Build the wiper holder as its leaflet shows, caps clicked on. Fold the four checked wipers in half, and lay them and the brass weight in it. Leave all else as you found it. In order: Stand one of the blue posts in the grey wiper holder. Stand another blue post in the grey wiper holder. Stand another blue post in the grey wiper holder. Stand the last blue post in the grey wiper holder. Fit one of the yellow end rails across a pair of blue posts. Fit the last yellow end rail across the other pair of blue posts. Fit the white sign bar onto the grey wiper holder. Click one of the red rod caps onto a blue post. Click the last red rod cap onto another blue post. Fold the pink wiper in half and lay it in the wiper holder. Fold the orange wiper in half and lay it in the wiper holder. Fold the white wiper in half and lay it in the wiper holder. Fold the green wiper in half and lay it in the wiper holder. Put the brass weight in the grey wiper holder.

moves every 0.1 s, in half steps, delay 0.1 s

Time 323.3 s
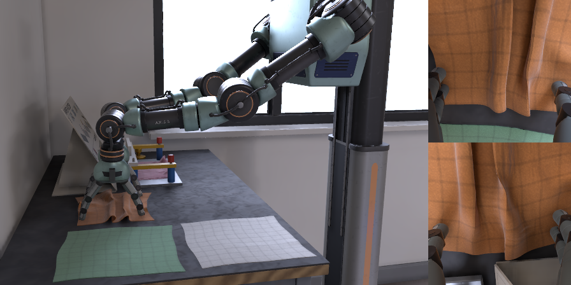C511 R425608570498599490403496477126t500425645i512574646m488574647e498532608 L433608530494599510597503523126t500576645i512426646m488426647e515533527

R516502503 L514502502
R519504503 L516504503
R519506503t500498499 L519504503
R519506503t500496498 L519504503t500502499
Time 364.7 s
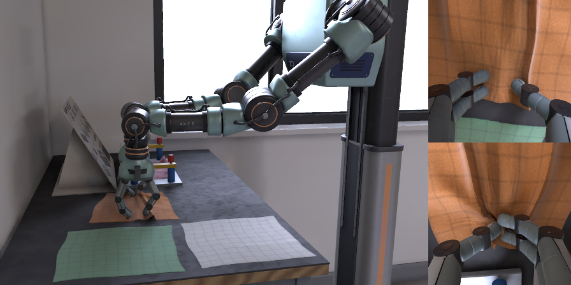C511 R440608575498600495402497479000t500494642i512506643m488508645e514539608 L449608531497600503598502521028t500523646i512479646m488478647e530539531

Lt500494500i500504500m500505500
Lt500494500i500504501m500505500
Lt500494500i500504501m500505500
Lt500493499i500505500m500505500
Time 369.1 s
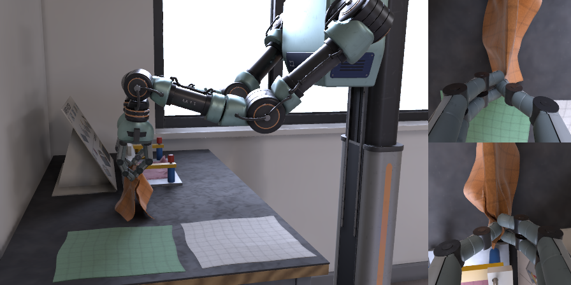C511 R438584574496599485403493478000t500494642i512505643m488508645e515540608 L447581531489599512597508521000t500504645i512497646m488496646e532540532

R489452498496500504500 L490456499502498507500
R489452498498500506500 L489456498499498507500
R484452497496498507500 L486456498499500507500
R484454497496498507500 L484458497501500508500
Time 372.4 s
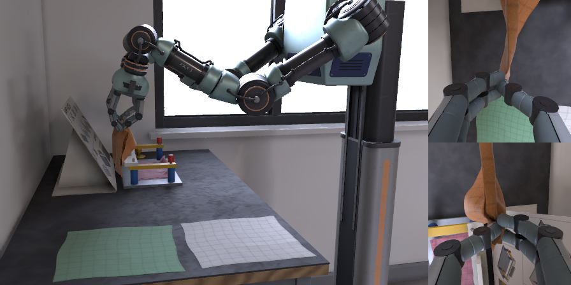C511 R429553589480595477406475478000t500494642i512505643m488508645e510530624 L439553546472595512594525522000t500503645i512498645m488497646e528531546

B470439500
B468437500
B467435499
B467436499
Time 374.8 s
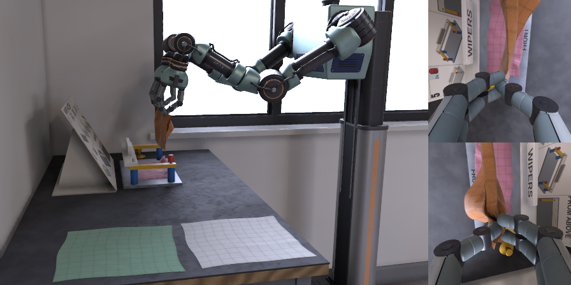C511 R450553666480595477406476478000t500494642i512505643m488508645e531529702 L460553624472595512594525521000t500503645i512498645m488497646e548531624

hold
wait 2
R494496498499500504500 L496496499499500504500
R484494497499500507500 L484494497499500507500
R476492494498500511500 L474494493498500511500
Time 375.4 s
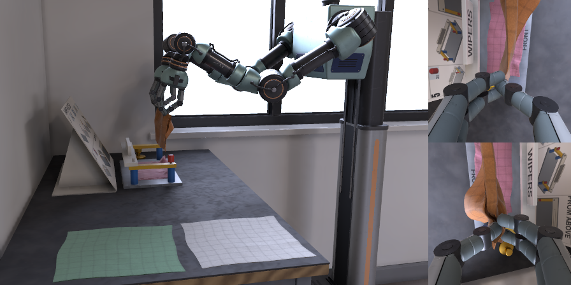C511 R449553666480595477406475478000t500494642i512505643m488508645e531529702 L459553623471595512594526521000t500503645i512498645m488497646e548531624

R468492493495500514500 L468492491495500514500
R461492492495500517500 L463492491495500517500
R457490491496500520500 L458490490496498520500
R455490490496498520500 L457490488496498520500
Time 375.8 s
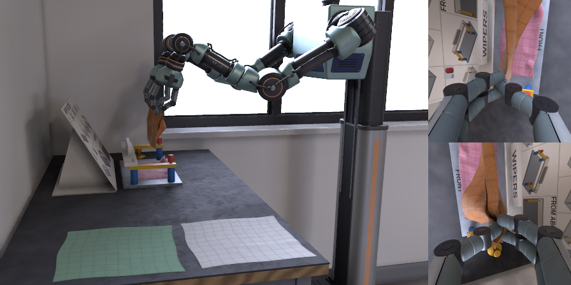C511 R442552665471592475408466479000t500494642i512505643m488508645e530528702 L452551622463592510592535521000t500503645i512498645m488497646e547529623

R458490490494498519500 L457490488496500520500
R458492490494500519500m500479489 L457492488496500520500
R458496490496500520500 L458496490496498520500
R458498490496500520500 L458498490496500520500
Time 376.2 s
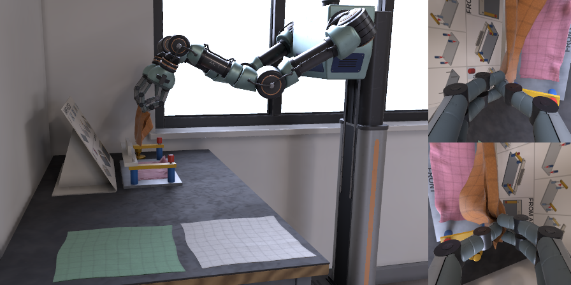C511 R432550662459587472414453480000t500494642i512505643m488508645e528526703 L442550619451587507586547520000t500503645i512499645m488497646e546528621

R455498490496500520500 L457500488496500520500
R455500490494500519500 L457500488496500520500
R455500490494500519500 L455500490496500520500
R457502491496500520500 L458502490494500519500
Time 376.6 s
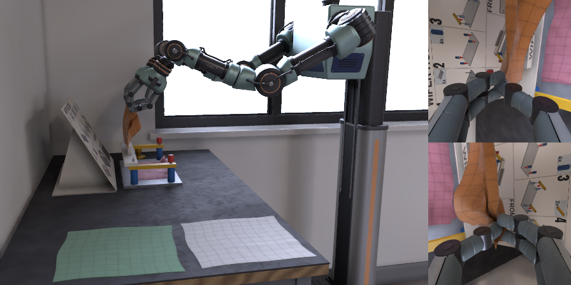C511 R423550660448580469421442481000t500495642i512505643m488508645e526524703 L433550617440580504579559519000t500503645i512498645m488497646e545526620

R458502490496500520500 L458502490494500519500
R467508492495500517500 L465508491495500517500
R473514495497500516500 L473516492497500516500
R483526495 L484526497
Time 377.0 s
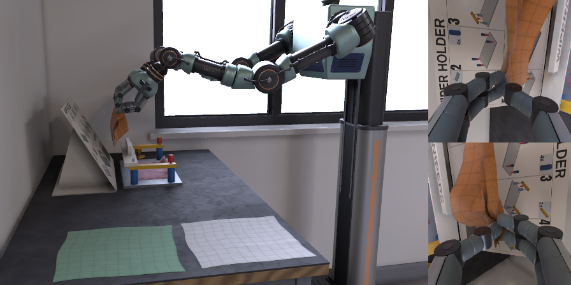C511 R413551658439572467429432483000t500495642i512505643m488508645e524521704 L423551615430572502571569516000t500503645i512498646m488497646e543523619

R494534498499500504500 L494534498
R503538500 L501538501
R506540502 L506538500
R506532502 L507532501
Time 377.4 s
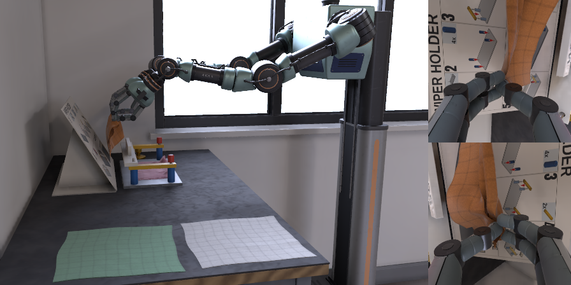C511 R410558657436569466432428484000t500495642i512505643m488508645e523520705 L420558614427569501568572516000t500503645i512498646m488497646e543523618

R506522502 L506522500
R507510501 L506510502
hold
L504498501
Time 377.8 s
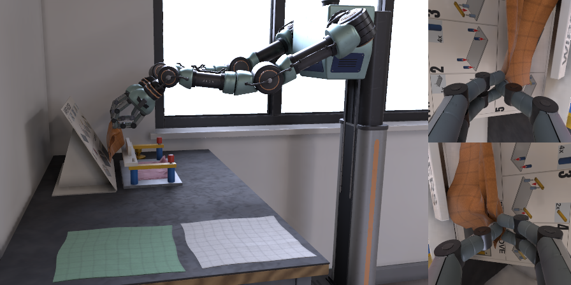C511 R410564657436569466432428484000t500495642i512505643m488508645e524520705 L421564614427569501568572516000t500503645i512498646m488497646e544524618

R504496501
hold
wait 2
L506496502
L506494502
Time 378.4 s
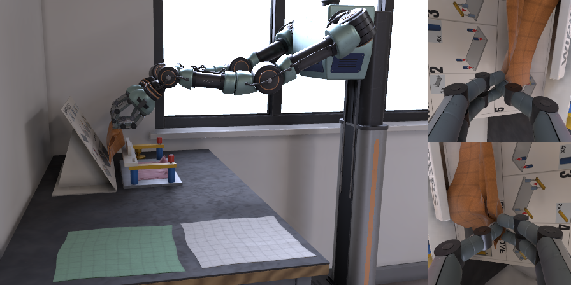C511 R411564657436569466432428484000t500495642i512505643m488508645e524520705 L421564614427569501568572516000t500503645i512498646m488497646e544524618

hold
hold
hold
hold
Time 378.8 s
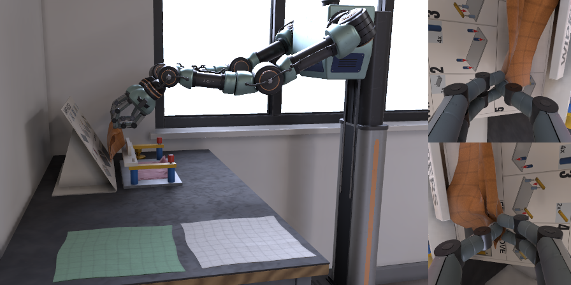C511 R411564657436569466432428484000t500495642i512505643m488508645e524520705 L421563614427569501568572516000t500503645i512498646m488497646e544524618

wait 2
R512502505 L511502502
R519506506500500497500 L520508504501500499500
R529514507500500494500 L530516505502500494500
R536516508501500493500 L534518506504500493500
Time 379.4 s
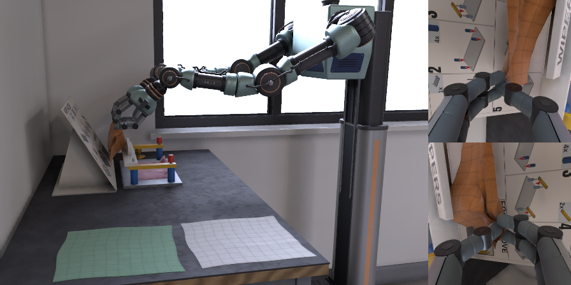C511 R412565658436569466432429484000t500495642i512505643m488508645e525523705 L423565615428569501568571516000t500503645i512498646m488497646e545526618

R542524510502498491500 L539524508504502493500
R543524509499498492500 L542526510504502493500
R540528509499498492500 L540530509504500493500
R539532508501500490500 L537532509504500493500
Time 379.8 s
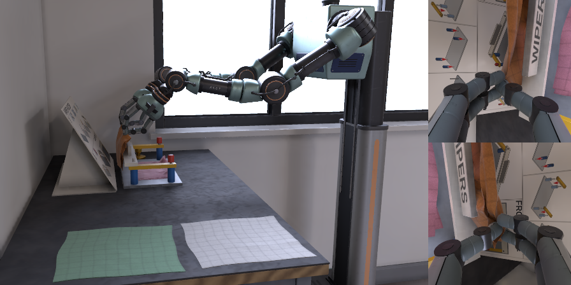C511 R419570659440573466428433483000t500495642i512505643m488508645e530531706 L430570616431573504572567517000t500503645i512498646m488497646e550533620

R533534508501500490500 L533534508502502491500
R530538508499498492500 L529538507502502491500
R527540508501498493500 L527540505504502493500
R526540507501498493500 L527542505504502493500
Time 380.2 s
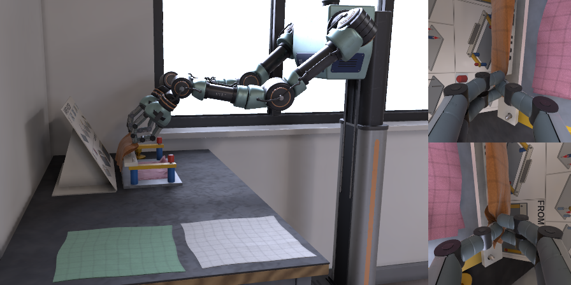C511 R426577661446577466424438482000t500495642i512505643m488508645e534536706 L436577618436576506576562518000t500503645i512498646m488497646e553538621

R524540506499498492500 L526542504504502493500
R524542506499498492500 L524542506504500493500
R522540506499500492500 L522540506504500493500
R519538506499500492500 L517536505504502493500
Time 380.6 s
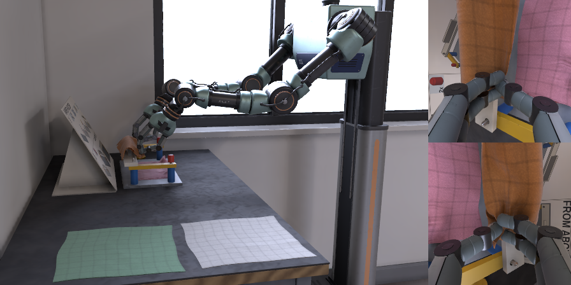C511 R431586662451580465420442481000t500495642i512505643m488508645e536538708 L441586619440580509579558519000t500503645i512498646m488497646e556541621

R516530506501498493500 L514530502502502494500
R513520503501498496500 L511520502501500496500
R509510502 L509510502501500499500
hold
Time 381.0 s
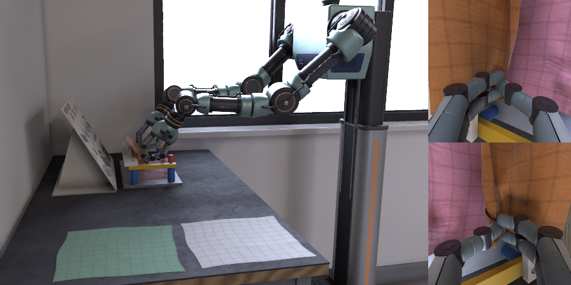C511 R434593663455582465418446480000t500495642i512505643m488508645e536539708 L444593620444582511582554520000t500503645i512498646m488497646e557541620

hold
hold
L503498500
hold
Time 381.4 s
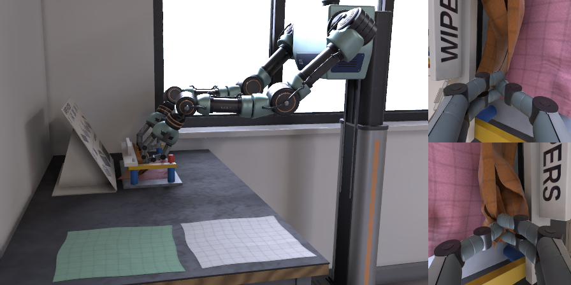C511 R434594663455582465418447480000t500495642i512505643m488508645e536539708 L444594620444582511582554520000t500503645i512498646m488497646e557541620

hold
hold
hold
hold
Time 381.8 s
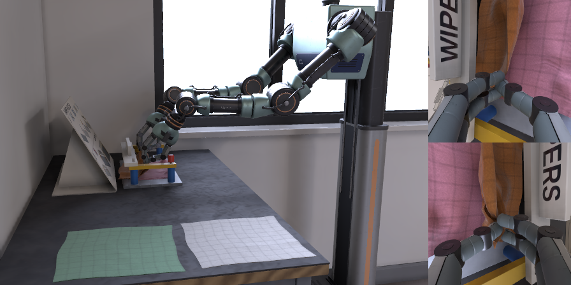C511 R434594663455582465418447480000t500495642i512505643m488508645e536539708 L444594620444582511582554520000t500503645i512498646m488497646e557541620

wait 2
R507500501500500497500 L509500502501500499500
R513504503 L516504503501500496500
R519508503501500496500 L520510504501500496500
R523512504500500494500 L524512506502502494500
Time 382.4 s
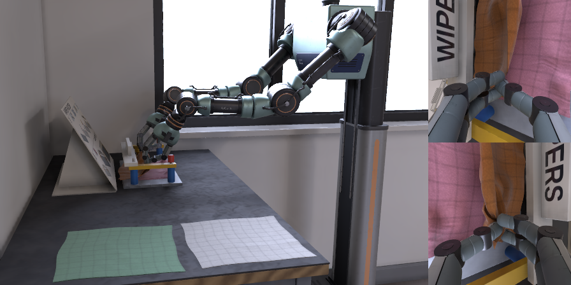C511 R435594663456583465417448480000t500495642i512505643m488508645e537540709 L445595620445583511583552520000t500503645i512498646m488497646e558542620

R526514504499500492500 L530514508504502493500
R529516507499498492500 L532514507502500491500
R530512508502498491500 L533514508502500491500
R530510508502500489500 L533510508504500490500
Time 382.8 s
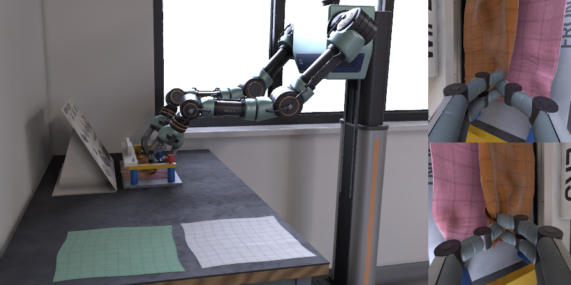C511 R440598664460585465415452480000t500495642i512505643m488508645e539542709 L451598621449585513585548521000t500503645i512498646m488497646e560545621

R529510507502500489500 L533510508504502490500
R526508507501500490500 L529508507504502490500
R523506504501500493500 L524506506502500491500
R517504505501500493500 L520504504501500493500
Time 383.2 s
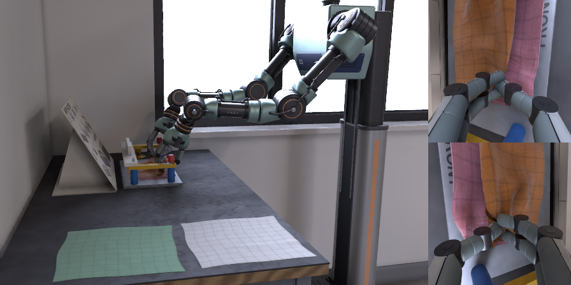C511 R445600665467588466411459479000t500495642i512505643m488508645e541544709 L457600623455588516588542521000t500503645i512500645m488497646e563547622

R510500501 L511502502501500496500
R504498501
hold
L503496500
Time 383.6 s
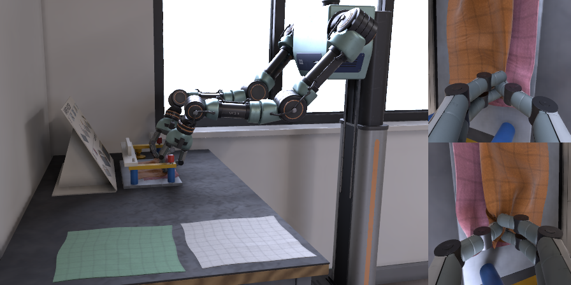C511 R447601666470589466410461479000t500495642i512505643m488508645e541544710 L459601623458589516590538522000t500502645i512500645m488497646e564547622

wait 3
L501498501
Rt500519488i500486493m500482491 Lt500476483i500516490m500520488
R501496501t500505496i500498498m500495496 L501496501t500493493i500501497m500505495
Rt500488502i500512502m500509500 Lt500514500i500483501m500487500
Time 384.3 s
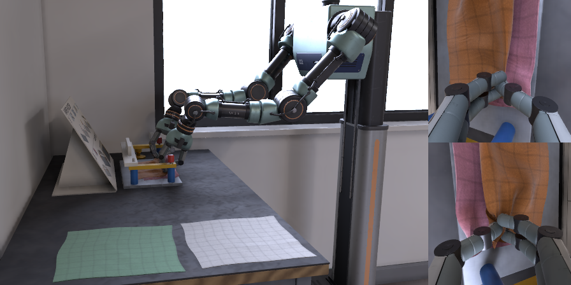C511 R447601666470589466410462479000t500495642i512505643m488508645e541544710 L459601623458589516590538522000t500503645i512500645m488497646e564547622

Rt500482504i500517503m500515502 Lt500521501i500478502m500481501
Rt500480504i500518503m500517502 Lt500524503i500477503m500480502
Rt500488502i500510502m500510502 Lt500514502i500487502m500488501
Rt500496501 Lt500504500m500496500
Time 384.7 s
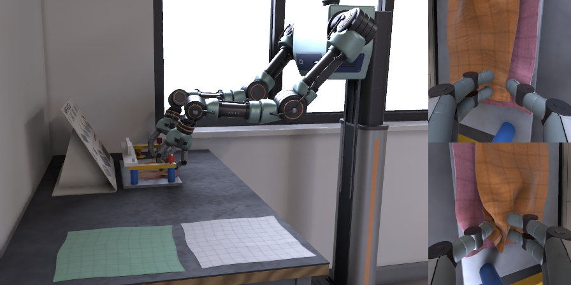C511 R447601666470589466410462479023t500479645i512519646m488520646e541544710 L459601623458589516590538522022t500520645i512482646m488481647e564547622

Rm500500501 Li500499500
Rt500501500m500499500
R503496500 L503496500
hold
R503496500 L500496500
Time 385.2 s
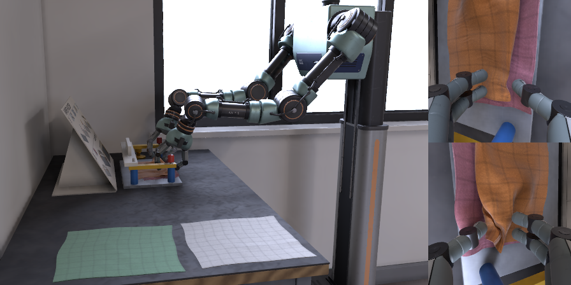C511 R447601666470589466410461479031t500476646i512523647m488523647e541544710 L459601623458589516590538522031t500524645i512477647m488476647e564547622

R503496500 L500496500
hold
R501496501 L503496500
R501494501 L503494500
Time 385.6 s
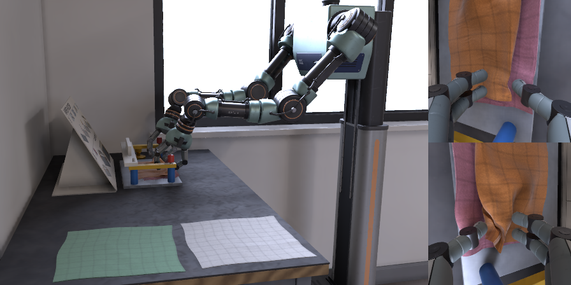C511 R447600666470589466410462479030t500476646i512523647m488523647e541544709 L459601623458589516590538522031t500524645i512477647m488476647e563547622

R501490501 L503490500
R501484499 L501484501
R501476499 L501474501
R500466500 L500462500
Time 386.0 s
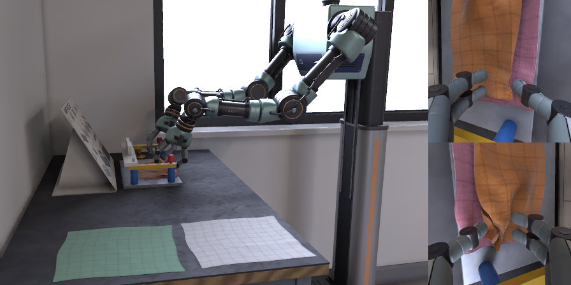C511 R447598666470589466410462479030t500476646i512523647m488523647e541544709 L459599623458589516590538522031t500524645i512477647m488476647e563547622

R499462501 L493458499
R493462499504500498500 L484462497497498497500
R489468498505502497500 L480470496497498495500
R487474497507502495500 L480476496497498495500
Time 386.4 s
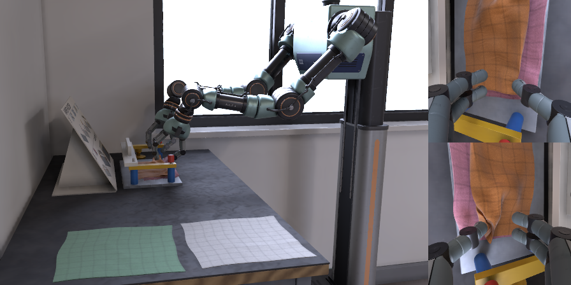C511 R446591666470590468410462478030t500476646i512523647m488523647e540543709 L457591623459590515590538522031t500524645i512477647m488476647e561545622

R491486498 L487486497
R496490499503500500500 L496492499499500499500
hold
hold
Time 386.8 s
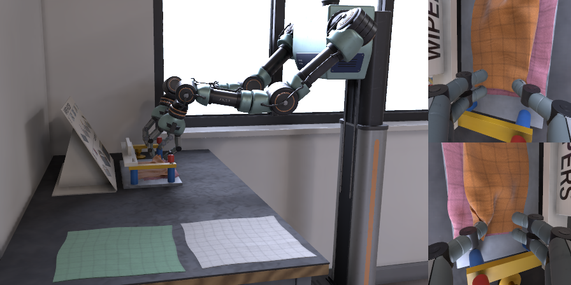C511 R444589665471591471409464478030t500476646i512523647m488523647e537539707 L454589622461591514591535522031t500524645i512477647m488476647e557541621

L501496501
R501500499t500505500i500495500m500495500 L499500501499500501500t500496500i500505500m500505500
R498504496499500501500 L496504502
R495508493499500504500t500505500i500495500m500495500 L493508502499500504500t500496500i500505500m500505500
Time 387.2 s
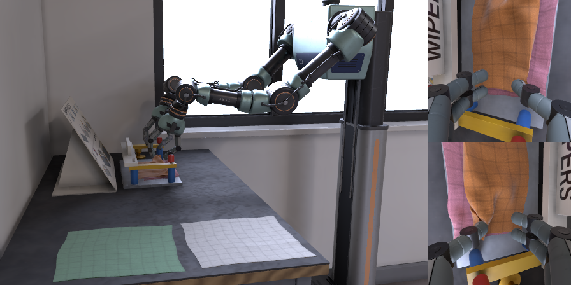C511 R444589665471591471409464478026t500478646i512522647m488521647e537539707 L454589622461591513591536521027t500523645i512479647m488478647e557541621

R494512492498500506500t500505500i500494500m500494500 L490510502498500506500t500496500i500505500m500505500
R492516491499500507500t500505500i500495500m500494500 L487516502498500506500t500496500i500505500m500505500
R491520492499500507500t500505500i500494500m500494500 L486518504498498509500t500496500i500505500m500505500
R491522492499500507500t500505500i500494500m500494500 L487522502t500496500i500505500m500505500
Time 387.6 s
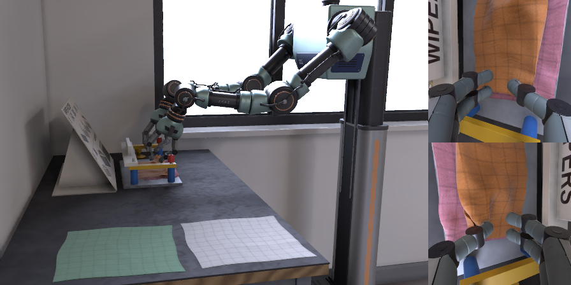C511 R442593663468590470411460479014t500484646i512515647m488515647e536539707 L451592623458590512589539521016t500518645i512485647m488484647e556540622

R494522495t500503499i500497499m500497499 L493524502499500504500t500496500i500505500m500505500
R496524496499500504500t500512495i500491496m500490496 L493522499499500504500t500496501m500504500
R496522499t500503499i500497499m500497499 L497522500t500496501
R499520501t500508497i500493498m500493498 L499518499500500503500t500498499i500503499m500503499
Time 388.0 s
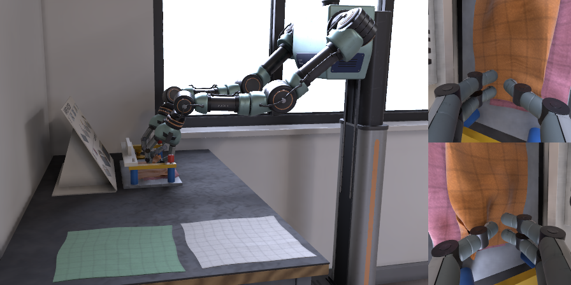C511 R440598662465588469412458479000t500492643i512508645m488507645e535538707 L449598623455588511588543521007t500513646i512490647m488489647e555539621

R500514500499500501500t500511494i500490496m500491496 L500514500t500492496i500507497m500507497
R503508500t500498501i500501501m500501501 L500510500t500499500i500500501m500501500
Rt500494503i500505502m500505502 Li500498501m500499501
R501498501
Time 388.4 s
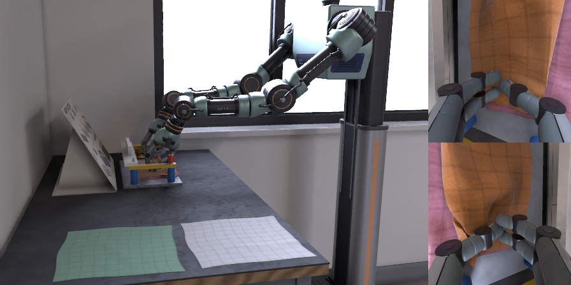C511 R439601662464588469412457479000t500495642i512505645m488505645e535537707 L448601623454588511588543521000t500509644i512493646m488493646e554539621

Rt500496502
Rm500502501 Lm500499500
R504498501
hold
hold
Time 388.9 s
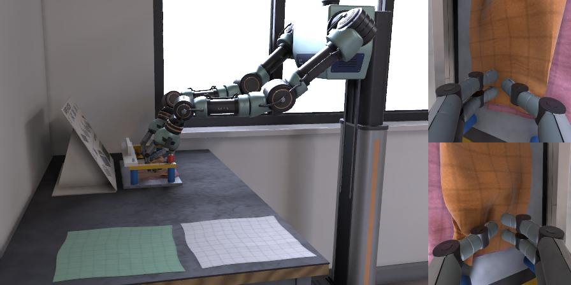C511 R439601662464588469412457479003t500490645i512509646m488509647e534537707 L448601623454588511588543521003t500511646i512490647m488491647e554539621

R503498500
R503500500 L503500500
hold
L501500501
R500498500
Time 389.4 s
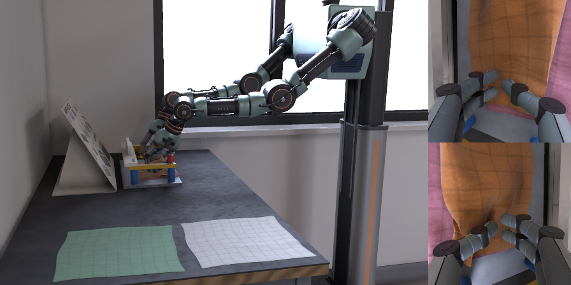C511 R439602662465588469412457479003t500489645i512509646m488509647e534536707 L448601623454588511588543521003t500511646i512490647m488491647e554539620

R500500500 L501498501
hold
R503500500 L503500500
L503500500
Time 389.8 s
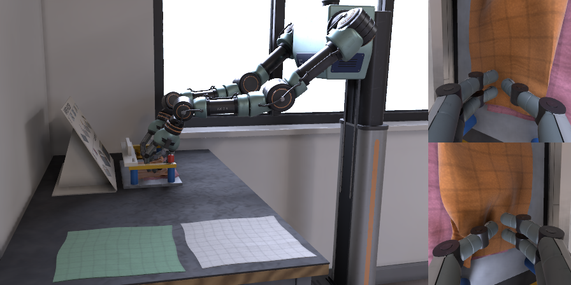C511 R439602662464588469412457479003t500489645i512509646m488509647e534536707 L448602623454588511588543521003t500511646i512490647m488491647e554538620

hold
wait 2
L503498500
R504500501 L503502500
R504502501 L503504500
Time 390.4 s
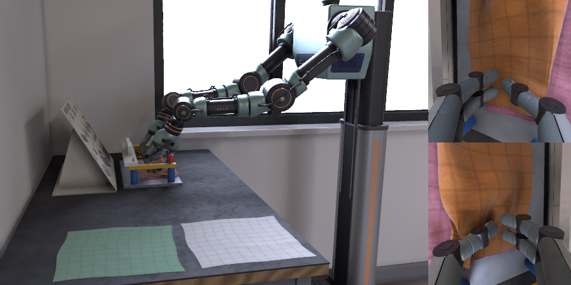C511 R439602661464588469412457479003t500489645i512509646m488509647e533536707 L448602623454588511588543521003t500511646i512490647m488491647e554538620

R504504501 L501504501
R501504501 L501504501
R501504501 L504504501
L504504501
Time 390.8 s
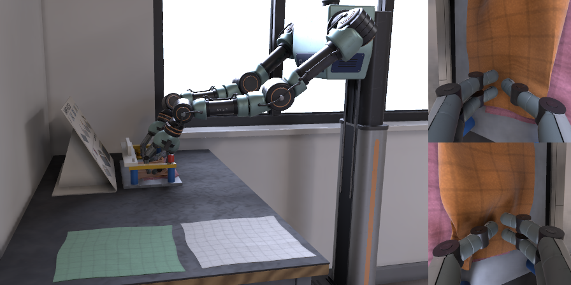C511 R439603661464588469412457479003t500490645i512509646m488509647e533535707 L447603623454588511588543521003t500510646i512490647m488491647e553537620

R504496501t500499501 L503496500
hold
Lt500502501
hold
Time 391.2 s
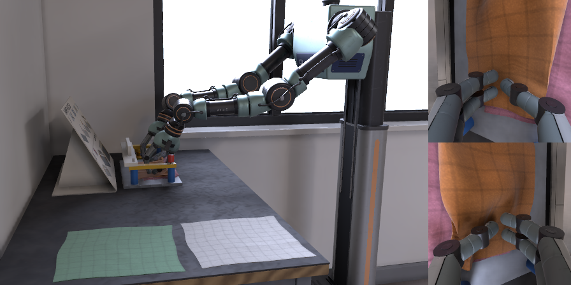C511 R439603662464588469412457479002t500490645i512509646m488509647e533535707 L448603623454588511588543521002t500510645i512490647m488491647e553537620

Rt500498501
hold
R500498500 L501498501499500501500
R499498499500500503500 L499500501
R497498500499500504500 L496498499500500503500t500502500
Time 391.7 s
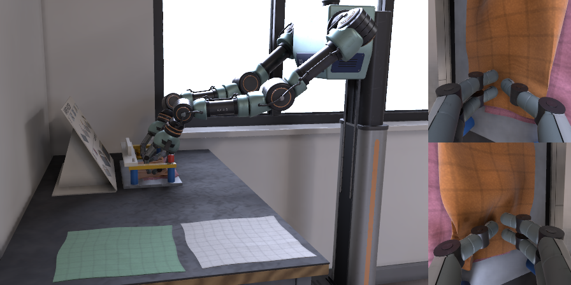C511 R438603661464588469412457479003t500490645i512509646m488509647e533535707 L447603623454588511587544521003t500510646i512490647m488491647e553538620

R497500500499500504500 L494498498499500504500
R494498500 L496498496
R494498500500500503500 L496496499499500504500
R496498502499500504500 L496496499
